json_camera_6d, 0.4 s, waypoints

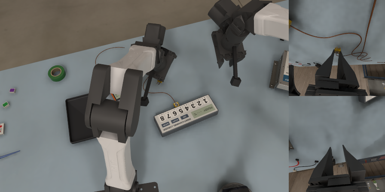R 271 -104 901, 3 20 98, -99 15 0, 34. L 56 -62 946, 33 5 94, -85 -42 32, 15. Camera 1670, -8 -49 -87
{"right": {"position": [0.271, -0.104, 0.901], "rotation": [0.143, 0.968, -0.204, -0.989, 0.146, 0.002], "gripper": 0.034}, "left": {"position": [0.056, -0.062, 0.946], "rotation": [-0.408, 0.908, 0.092, -0.852, -0.415, 0.320], "gripper": 0.015}}

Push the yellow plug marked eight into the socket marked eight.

{"right": {"position": [0.271, -0.104, 0.901], "rotation": [0.148, 0.967, -0.205, -0.988, 0.151, -0.001], "gripper": 0.034}, "left": {"position": [0.057, -0.072, 0.934], "rotation": [-0.404, 0.908, 0.109, -0.852, -0.417, 0.315], "gripper": 0.005}}
